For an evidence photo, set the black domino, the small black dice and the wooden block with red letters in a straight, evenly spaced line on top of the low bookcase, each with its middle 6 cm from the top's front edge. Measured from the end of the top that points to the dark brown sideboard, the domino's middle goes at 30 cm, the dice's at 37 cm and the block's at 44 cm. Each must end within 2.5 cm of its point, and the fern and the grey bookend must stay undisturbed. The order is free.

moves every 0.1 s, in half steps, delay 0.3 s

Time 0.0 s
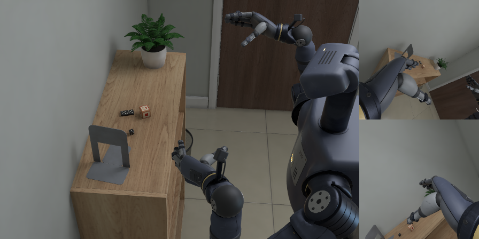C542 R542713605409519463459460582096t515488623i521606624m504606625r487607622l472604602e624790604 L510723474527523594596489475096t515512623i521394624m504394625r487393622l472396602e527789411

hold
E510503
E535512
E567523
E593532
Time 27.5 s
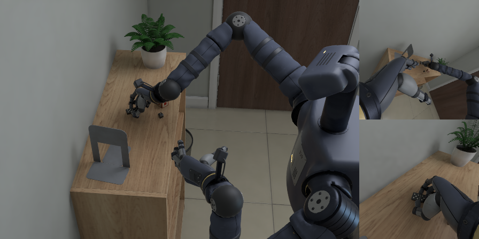C542 R453781578449584485471500596010t518529606i518564608m506544567r490541560l478541554e545705601 L509723474527523594596489475096t515512623i521394624m504394625r487393622l472396602e527789411

R557512455499488498500i501493497m500501498r499501498l500501498
R545512466499490498500t500502498i501495498r499501498
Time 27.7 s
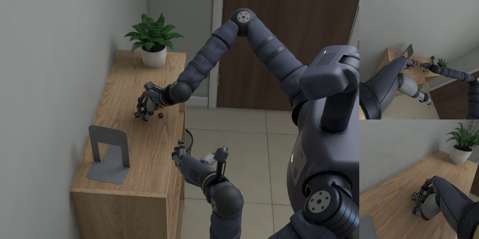C542 R461781572449584482466500594010t518529606i518564608m506544567r490541560l478541554e548703603 L510723474527523594596489475096t515512623i521394624m504394625r487393622l472396602e527789411

R526508481t500502499r500500499
Rt500501499i501496499m500499501r500500501l501499501
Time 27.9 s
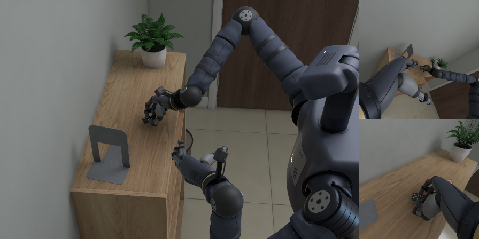C542 R469782567450584480461500592010t517529607i518564608m506544565r490542558l478541553e549703604 L509723475527523594596489475096t515512623i521394624m504394625r487393622l472396602e527789411

Rm500499502r500499502
Rl500499502
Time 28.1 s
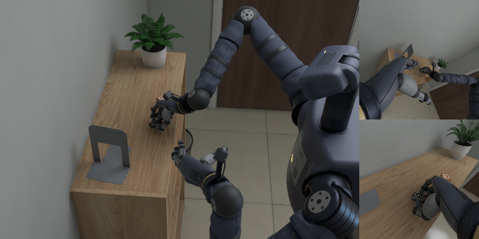C542 R473783563451584478458500591011t517529607i518564608m506545564r490542557l478542552e550703604 L510723474527523594596489475096t515512623i521394624m504394625r487393622l472396602e527789411

R500502500i500496498
R500512500
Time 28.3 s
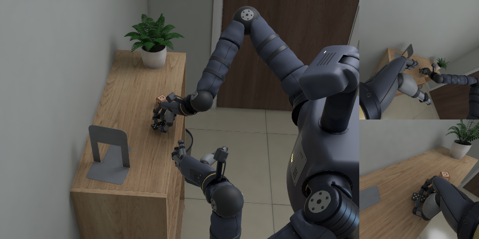C542 R475784562452584477457500590011t517529607i518564608m506545564r490542557l478541552e550703604 L510723474527523594596489475096t515512623i521394624m504394625r487393622l472396602e527789411

R500524500
R500524500
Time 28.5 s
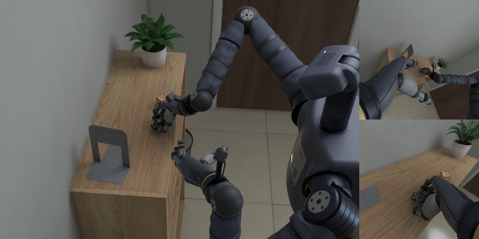C542 R475784562452585477457500590010t517529607i518564608m506544566r490542559l479541553e550703604 L509723475527523594596489475096t515512623i521394624m504394625r487393622l472396602e527789411

R500516500
R500508500
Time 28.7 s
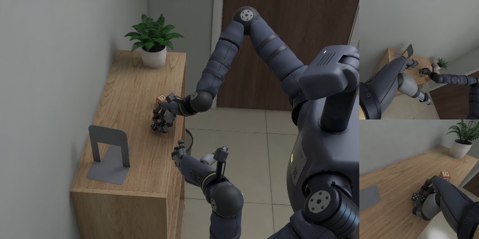C542 R475785562452585477457500590010t517529607i518564608m506544566r490542559l478540553e549704604 L510723474527523594596489475096t515512623i521394624m504394625r487393622l472396602e527789411

hold
hold
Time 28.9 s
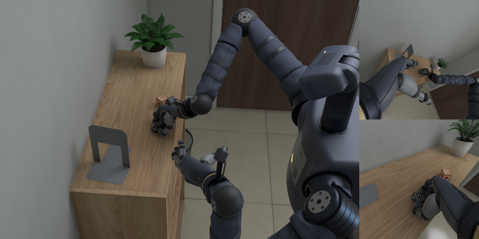C542 R475788562452585477457500590010t517529607i518564608m506544566r490542559l478540554e548705604 L510723474527523594596489475096t515512623i521394624m504394625r487393622l472396602e527789411

hold
Ri500497499m500500501
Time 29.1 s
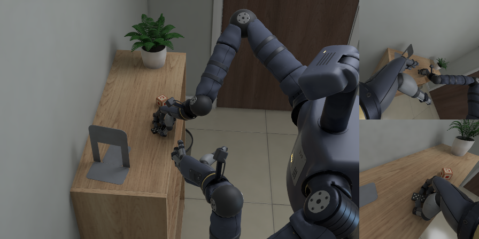C542 R475789562452585477457500590010t518529607i518564608m506544566r490542559l478540554e548706604 L509723474527523594596489475096t515512623i521394624m504394625r487393622l472396602e527789411

R500502500t500501500i500499500
Rt500499500i500501500m500500499
R500500500t500497500i500502500m500500499
R500498500t500496501i500503500
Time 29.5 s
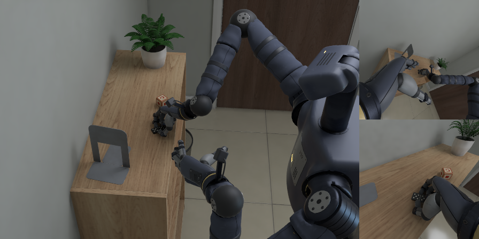C542 R475789562452585477457500590010t518529607i518564608m506544567r490542559l478540554e548706604 L510723474527523594596489475096t515512623i521394624m504394625r487393622l472396602e527789411

R500492500t499495500i499504500
R501470504t497491500i498512500m500500504r500499503l501499502
R503444508499500503500m500500506r500499505l501498503
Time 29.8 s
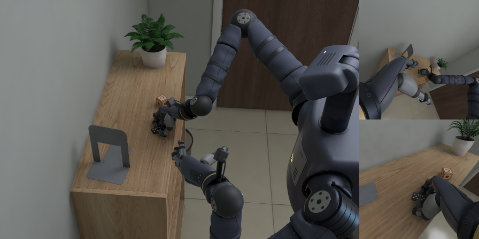C542 R475789562452585477457500590012t518527607i518565608m506544566r490542559l478540554e548706604 L510723474527523594596489475096t515512623i521394624m504394625r487393622l472396602e527789411

R509424518495500511500t499495500i499507499m500500506l501498503
R517416530490500518500m500500504r500500504l500499502
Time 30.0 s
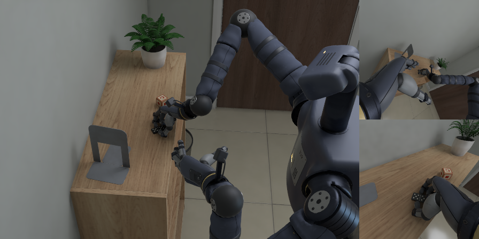C542 R475788562452585477457500590016t518524607i517567608m506544566r490542559l478540554e548705604 L509723475527523594596489475096t515512623i521394624m504394625r487393622l472396602e527789411

R521418543489500524500t501499500m500500503r500500502l500500502
R525428553489500524500r500500502
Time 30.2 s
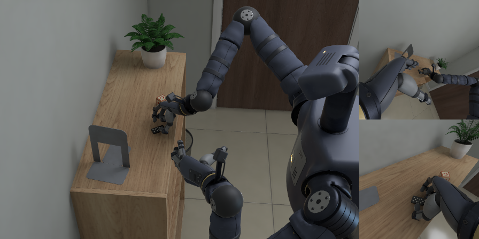C542 R475783563451584477457500590026t515518607i516576608m506544569r490541562l479539555e551703605 L509723474527523594596489475096t515512623i521394624m504394625r487393622l472396602e527789411

R523446550490500521500
R518462538492500517500l501501501
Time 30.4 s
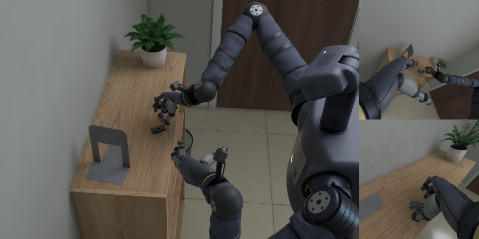C542 R476773565446580474457500590029t515517607i516577607m506544572r490540564l479538557e560702611 L509723474527523594596489475096t515512623i521394624m504394625r487393622l472396602e527789411

R509480521497500509500
R502494506
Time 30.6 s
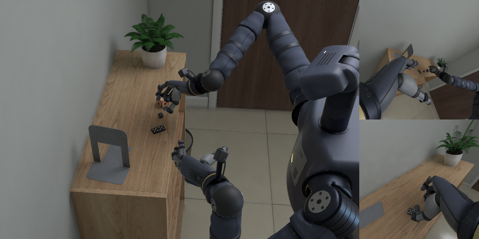C542 R479765571439573471457500590029t516516607i516578607m506544574r490540565l478538558e571705617 L510723474527523594596489475096t515512623i521394624m504394625r487393622l472396602e527789411

hold
hold
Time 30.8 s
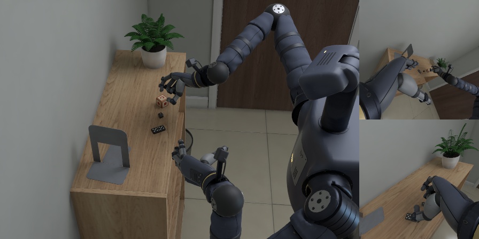C542 R481760576434568468457500590029t516516607i516578607m506544574r490540566l479539559e579711622 L510723475527523593596489475096t515512623i521394624m504394625r487393622l472396602e527789411

hold
hold
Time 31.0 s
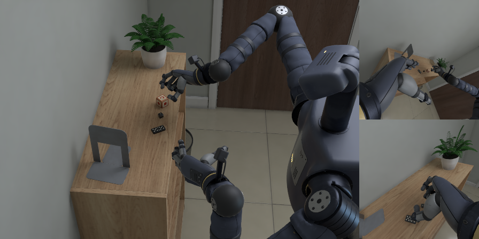C542 R481759577433567468457500590029t516516607i516578607m506544574r490540566l479539559e581712623 L510723475527523594596489475096t515512623i521394624m504394625r487393622l472396602e527789411

hold
hold
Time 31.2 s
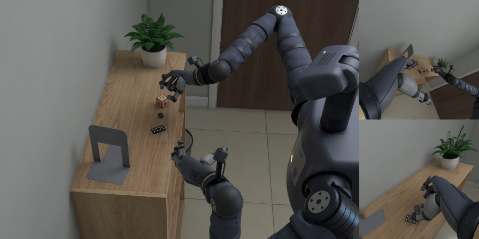C542 R481759576433567468457500590029t516516607i516578607m506544574r490540566l479539559e581712623 L509723474527523594596489475096t515512623i521394624m504394625r487393622l472396602e527789411

hold
hold
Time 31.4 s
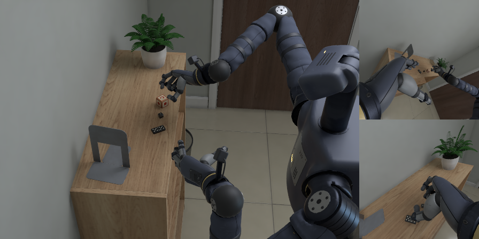C542 R481759577433567468457500590029t516516607i516578607m506544574r490540566l479539559e581712623 L510723475527523594596489475096t515512623i521394624m504394625r487393622l472396602e527789411

hold
hold
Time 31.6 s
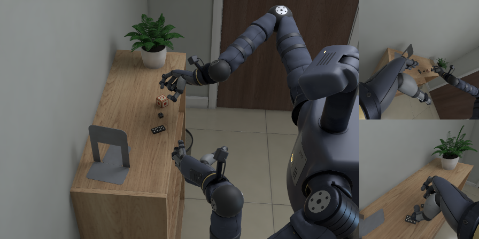C542 R481759577433567468457500590029t516516607i516578607m506544574r490540566l479539559e581712623 L510723474527523594596489475096t515512623i521394624m504394625r487393622l472396602e527789411

hold
hold
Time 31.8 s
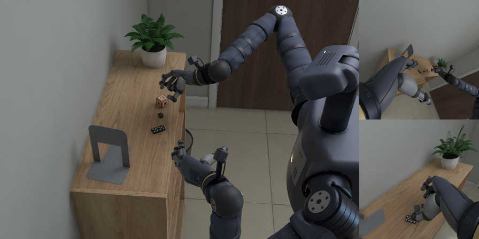C542 R481759577433567468457500590029t516516607i516578607m506544574r490540566l479539559e581712623 L509723474527523594596489475096t515512623i521394624m504394625r487393622l472396602e527789411

hold
hold
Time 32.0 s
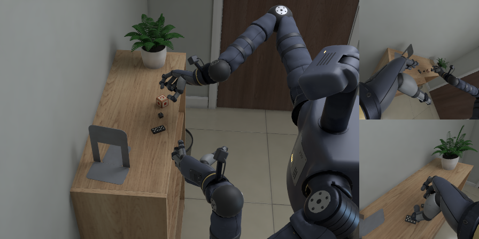C542 R481759577433567468457500590029t516516607i516578607m506544574r490540566l479539559e581712623 L510723474527523594596489475096t515512623i521394624m504394625r487393622l472396602e527789411

done
